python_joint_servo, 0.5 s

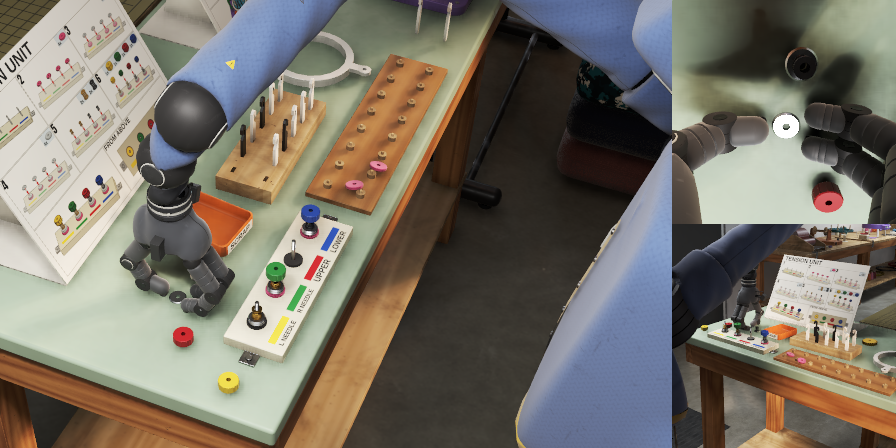R joints 117 -7 -114 93 -62 25 -3, 666 258 863, 0 -1 -100, -97 -23 1, 27, tips 0 -24 158, 15 25 160, -15 26 159. Torso joints 543. Base. Camera -86 1071 2071, 37 -62 -69, -82 -56 6
arm.servo_j([2.039, -0.118, -1.994, 1.624, -1.076, 0.440, -0.052])
arm.gripper.move(0.027)
arm.move_thumb(0.000, -0.024, 0.158)
arm.move_index(0.015, 0.025, 0.160)
arm.move_middle(-0.015, 0.026, 0.159)
torso.move(0.543)
base.move(0.000, 0.000, 0.000)

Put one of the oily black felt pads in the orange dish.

arm.servo_j([2.109, -0.090, -1.950, 1.640, -1.112, 0.503, -0.099])
arm.gripper.move(0.028)
arm.move_thumb(0.000, -0.026, 0.158)
arm.move_index(0.015, 0.024, 0.160)
arm.move_middle(-0.015, 0.024, 0.160)
